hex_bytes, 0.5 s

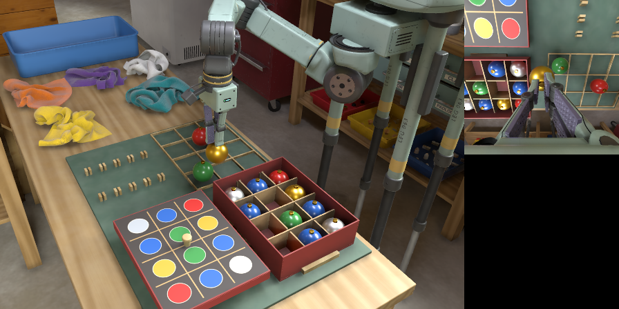R -23 573 883, -1 100 1, -53 -1 85, 9. Base. Camera 751, 1 58 82, 100 -2 0

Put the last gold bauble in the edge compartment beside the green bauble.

7F221B803800800800EDF800800800
